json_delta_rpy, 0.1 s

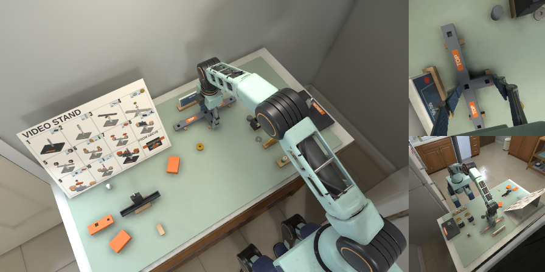R 671 28 43, 0 -1 -100, -100 1 0, 83. Base. Camera 169 357 987, 40 -25 -88, -52 -85 0

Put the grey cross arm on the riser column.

{"arm": {"position": {"x": -1.5, "y": -1.1, "z": 6.9}, "rotation": {"roll": 0.0, "pitch": 0.0, "yaw": 0.5}, "grip": 0.53}}
